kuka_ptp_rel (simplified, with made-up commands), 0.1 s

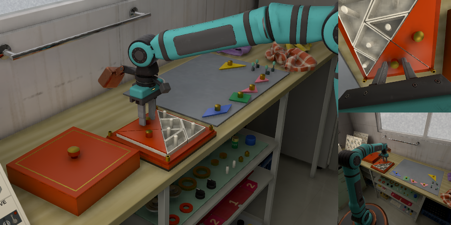R joints -13 9 99 0 71 12, 721 149 861, 0 0 -100, -1 100 0, 39. Base. Camera -25 1103 1507, 51 -73 -46, -82 -57 1

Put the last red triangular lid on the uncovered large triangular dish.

GRIP(38.4)
